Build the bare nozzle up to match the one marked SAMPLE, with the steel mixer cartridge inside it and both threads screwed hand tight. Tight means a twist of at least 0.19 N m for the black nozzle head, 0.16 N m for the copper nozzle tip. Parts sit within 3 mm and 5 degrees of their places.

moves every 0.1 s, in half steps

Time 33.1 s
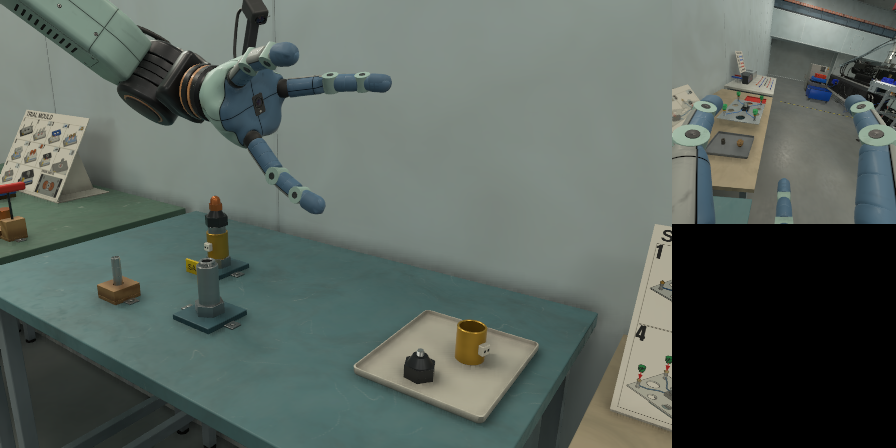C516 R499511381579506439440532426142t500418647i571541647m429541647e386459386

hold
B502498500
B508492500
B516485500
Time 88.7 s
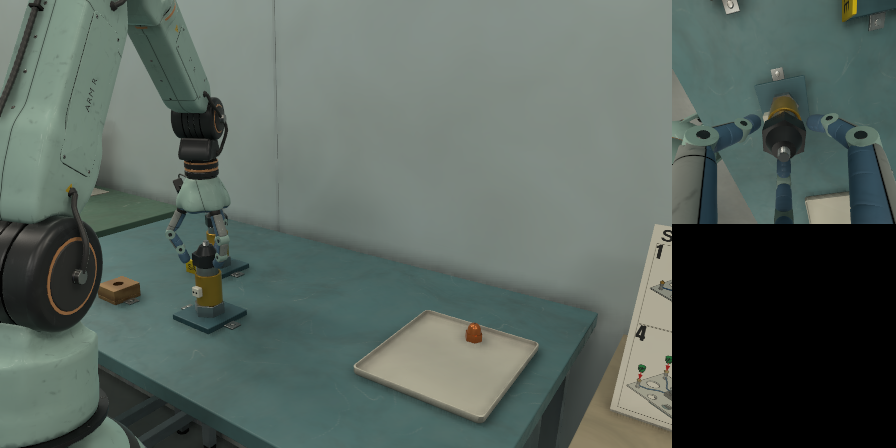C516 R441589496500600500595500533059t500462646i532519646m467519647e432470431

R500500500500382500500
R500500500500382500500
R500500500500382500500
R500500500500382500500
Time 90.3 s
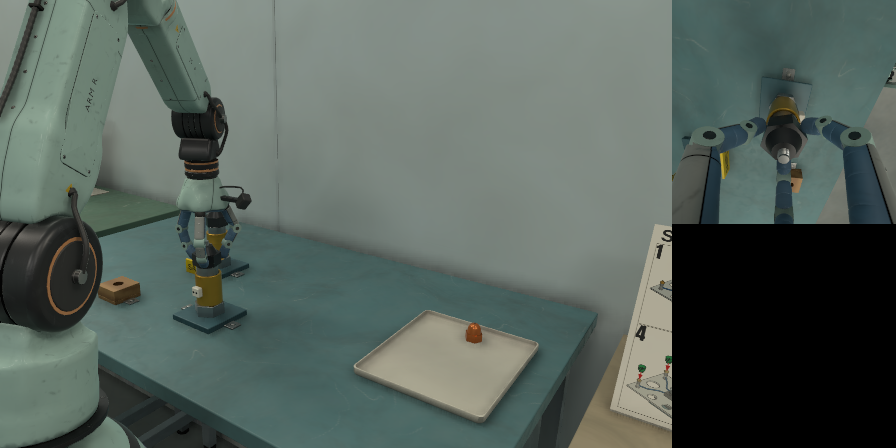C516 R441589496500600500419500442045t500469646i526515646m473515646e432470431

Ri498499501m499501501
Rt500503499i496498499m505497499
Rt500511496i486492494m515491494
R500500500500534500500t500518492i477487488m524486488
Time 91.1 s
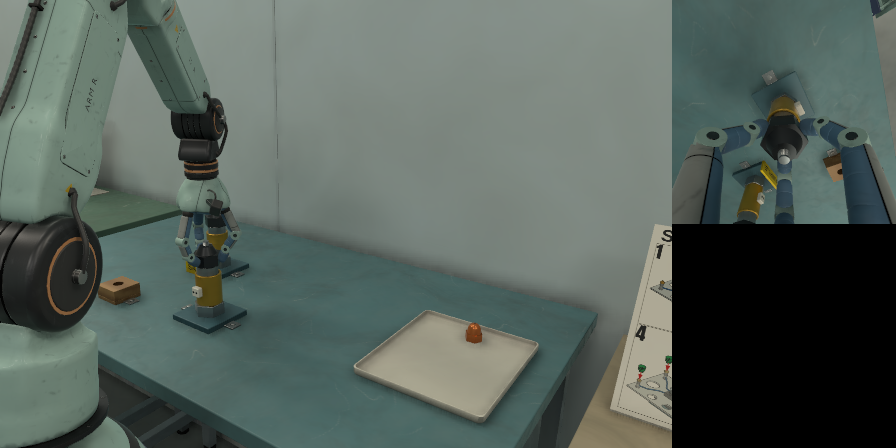C516 R441589496500600500401500516040t500472646i524514645m475515646e432470431

R500498500500616500500
R500498500499616501500
R501500501499614501500
R501500501500614500500
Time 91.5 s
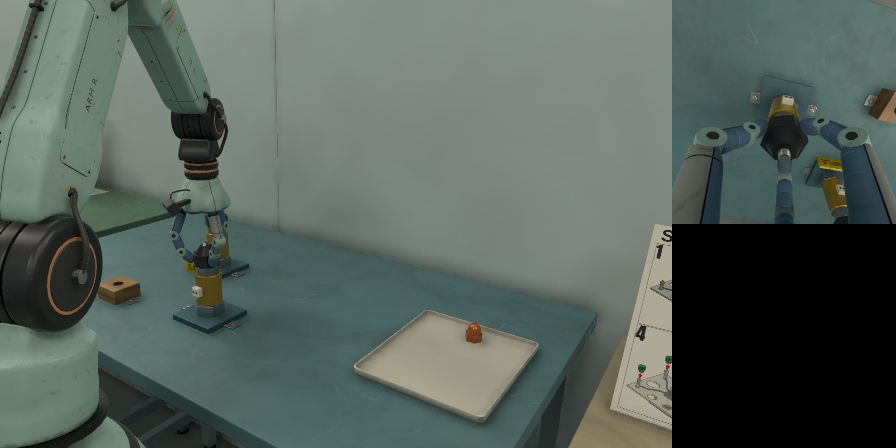C516 R441589496500600500448500585040t500472646i525513645m476515645e432470431

R500498500500616500500
R501498499501616501500
R503500500500616500500
R503500500500614500500
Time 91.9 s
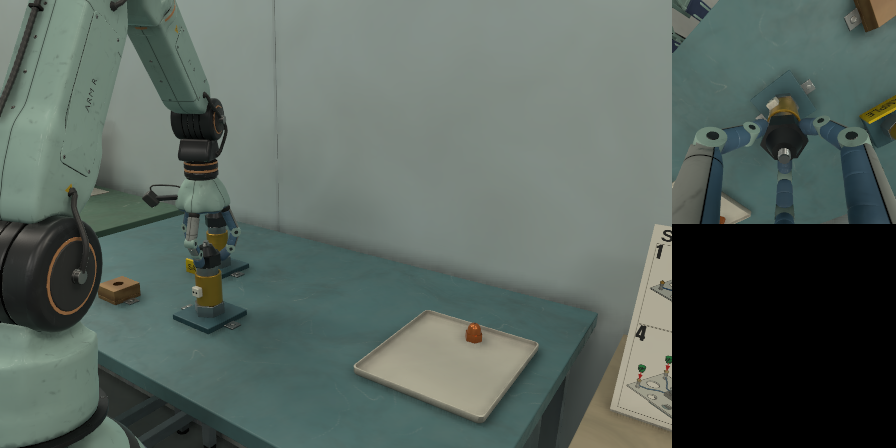C516 R441589496500600500532500595040t500472646i525513645m476515645e432470431

R501498499500614500500i475487487m522484488
R501498499500614500500
R501500499500616500500
R501500499500614500500
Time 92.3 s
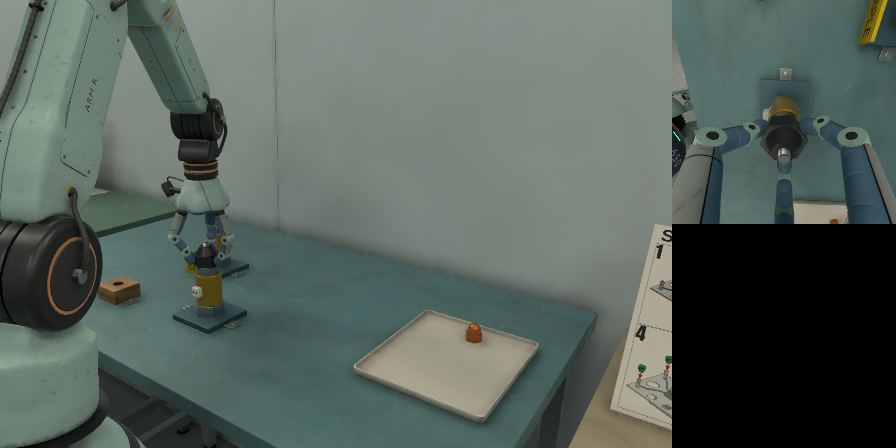C516 R441589496500600500592500539040t500472646i524513645m476515645e432470431

R501498499500614500500
R501498499500598500500
R501500499500572500500
R501498499500558500500
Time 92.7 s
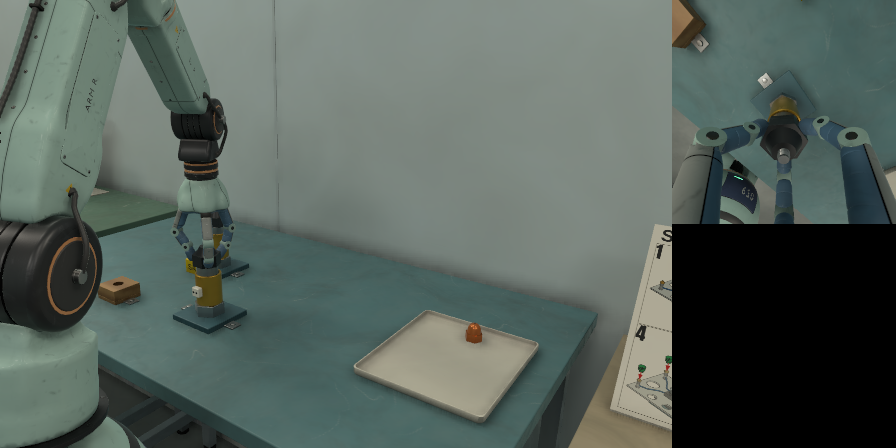C516 R441589496500600500596500474040t500472646i524513645m476514645e432470431

R501498499500554500500
R501498499500554500500
R501498499500554500500
R501498499500554500500i474489487m521483489
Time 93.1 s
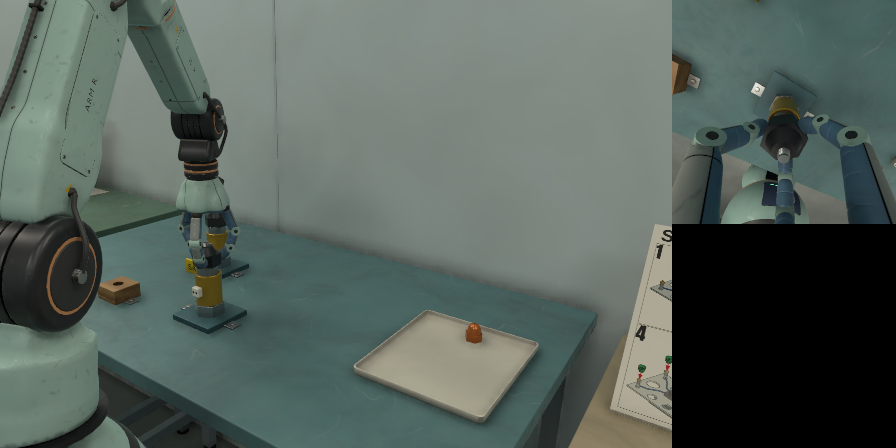C516 R441589496500600500579500438040t500472646i526511645m477516645e432470431

R501498499500554500500
R501498501500556500500
R501498501500556500500i472491487m519482489
R501500499500494500500i470495487m516478489
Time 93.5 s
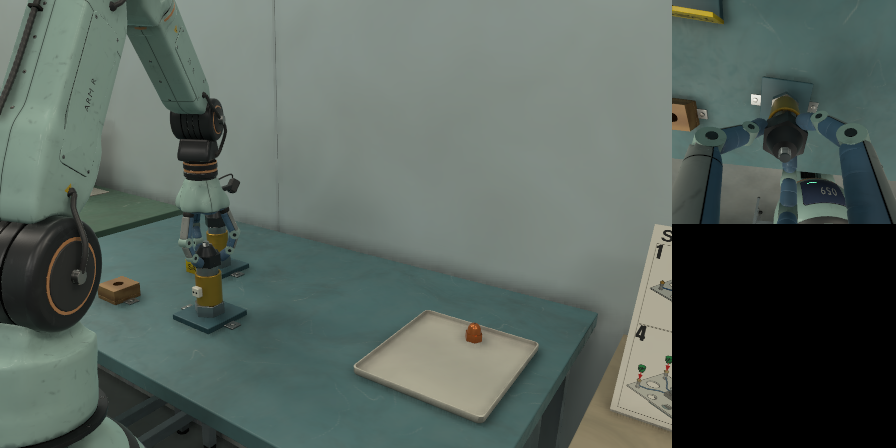C516 R441589496500600500554500416041t500471646i528507645m481520645e432470431

Ri468498487m513474489
R501500499
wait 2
Rt501517493i477494490m516482490
Rt500507498i491498497m506493497
Rt500499500i501500500m499500500
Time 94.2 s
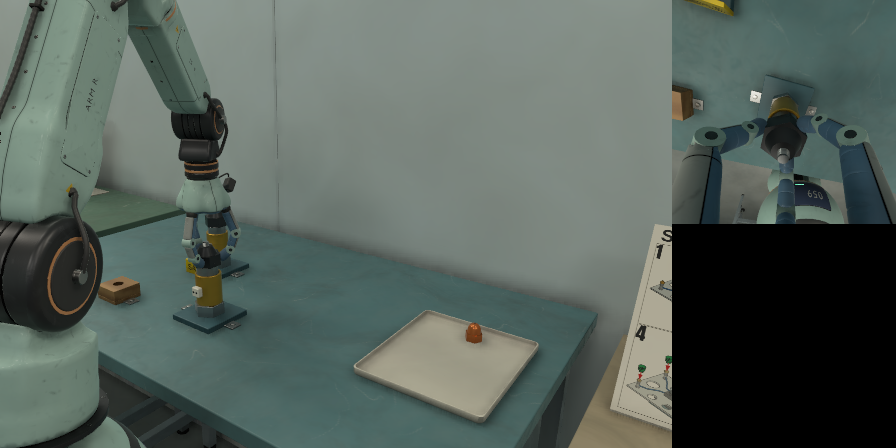C516 R441589496500600500564500423042t500470646i526510646m477517646e432470431

Rt500497500i502502500m497501500
Rt500496500i503503500m496502500
R500500500500500500500
R500500500
Ri501502500m498500500
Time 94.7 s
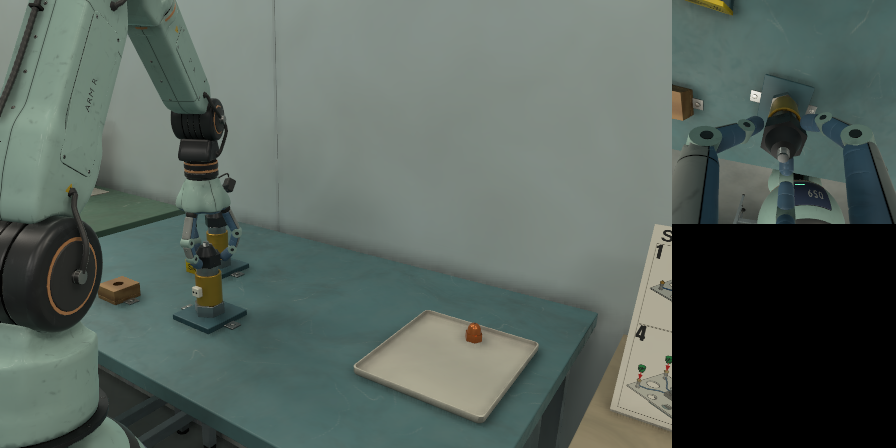C516 R441589496500600500563500423050t500466646i530513646m473519646e432470431

R500498500i501504500m497499500
R500488500i501504501m497499501
R500476500t500499501
R513464499i500502501
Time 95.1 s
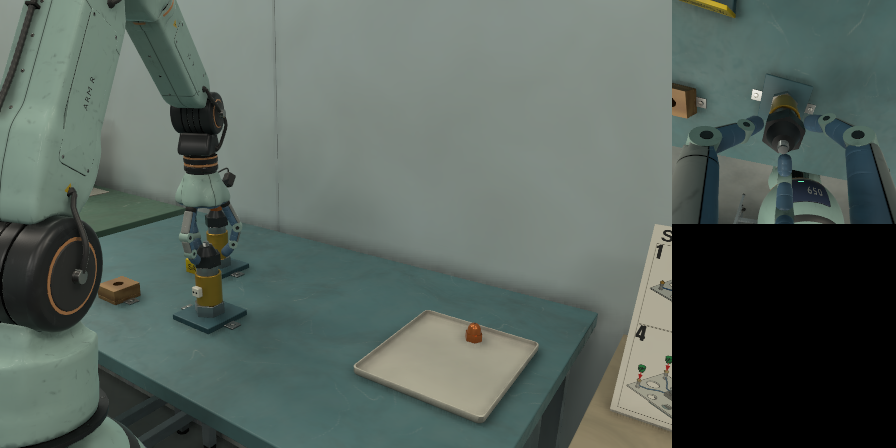C516 R441586496500600500563500423054t500465647i531517647m470519647e431469429

R531458495503498500500t500499500i500501500m499499500
R562466489509490497500i500501500
R595482482511484494500
R612496480516476490500
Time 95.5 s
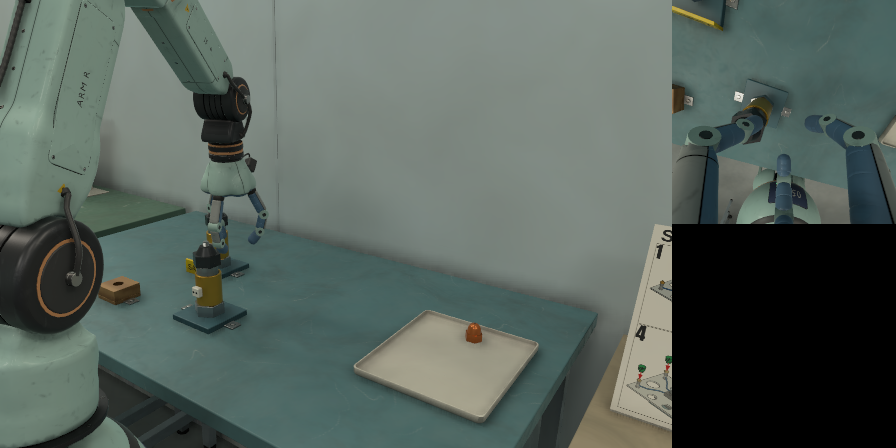C516 R457580493502600507570503429055t500464646i531518647m469518647e434466423

R616502478517468486500t500505500i496498500m504498500
R616504478516458479500
R616508478513452476500t500505500i496498500m505498500
R619510478507450473500t500505500i496498500m504497500
